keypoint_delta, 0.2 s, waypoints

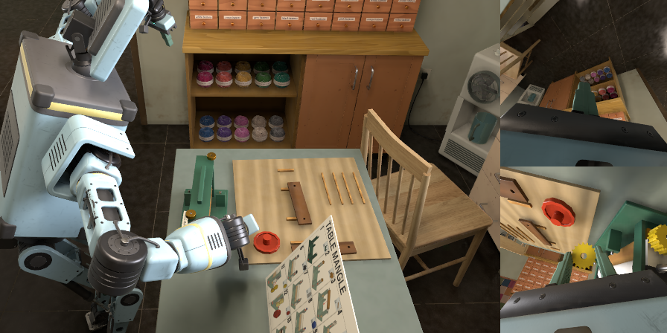R 7 1018 912, 9 71 70, -87 39 -29, 42. L -267 816 1632, 22 94 27, -76 0 64, 0. Base. Camera 1128, 2 65 76, 100 -4 0

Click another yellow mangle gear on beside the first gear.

R476507443491491508501472528 L500500500 B500500500
